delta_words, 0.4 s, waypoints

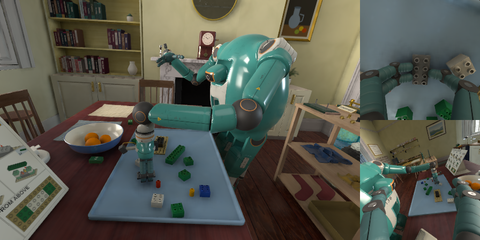R -55 52 1073, 13 11 -98, -95 28 -10, 126, tips 0 -75 146, 12 74 147, -12 74 147. L -100 417 500, 0 100 -1, -24 1 97, 27, tips 0 24 130, 12 -20 130, -12 -21 131. Base. Camera 427, 2 37 93, 100 -5 0

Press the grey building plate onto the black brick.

R right 0 tipaway 0 L up 7 away 2 tipaway 1 cw 1 close 17t500496499i500502500m500502500 B500500500
